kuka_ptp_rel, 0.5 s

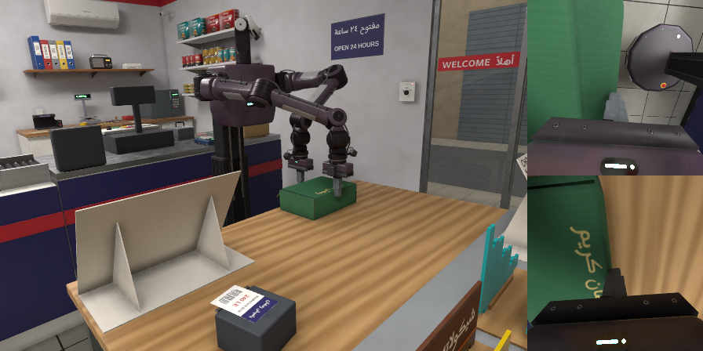R joints 86 -10 -124 38 -64 23 55, 597 -1 77, 1 0 -100, 100 1 1, 0. L joints 96 11 -126 106 -54 -3 91, 368 35 59, -2 0 -100, -100 0 2, 0. Torso joints 771. Base. Camera 1382 -1033 493, -74 62 -25, 65 75 -5

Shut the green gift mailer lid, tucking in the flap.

R: PTP_REL {A1 0.32, A2 0.66, A3 0.53, A4 1.29, A5 -0.05, A6 -0.67, A7 0.36}
R: GRIP(0.2)
L: PTP_REL {A1 2.87, A2 1.07, A3 2.06, A4 -0.72, A5 -2.12, A6 3.68, A7 -1.34}
L: GRIP(0.2)
